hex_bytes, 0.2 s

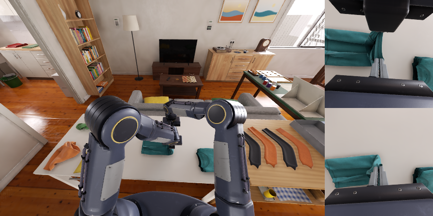R 67 629 467, 9 100 -1, 99 -9 -5, 4. L 64 630 371, 10 92 37, 99 -8 -7, 2. Base. Camera 1596, 0 66 75, 100 0 0

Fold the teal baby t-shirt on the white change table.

8026F87D77BE7FE801F1880A6D87D17CF8047ECFFF800800800
